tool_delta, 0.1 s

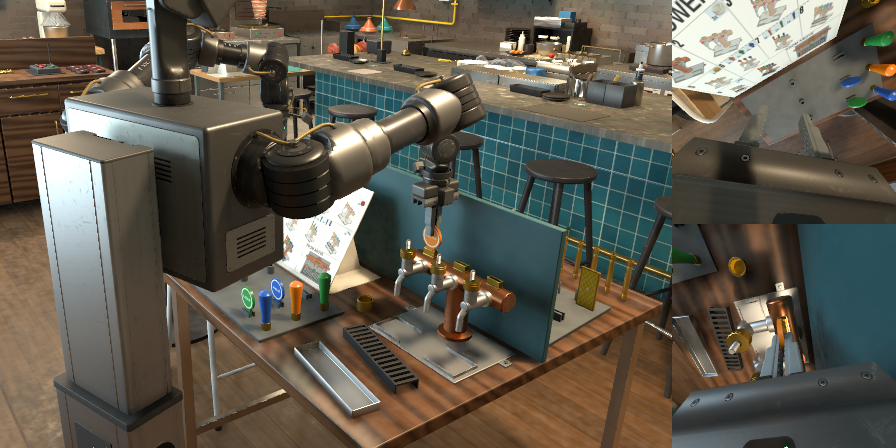R 243 579 1471, 0 100 0, 80 0 60, 5. L -152 505 1727, 0 100 0, -10 0 -99, 44. Base. Camera 817, 1 36 93, 100 -2 0

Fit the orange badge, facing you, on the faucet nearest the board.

R499501501500500500515 L500500500 B500500500
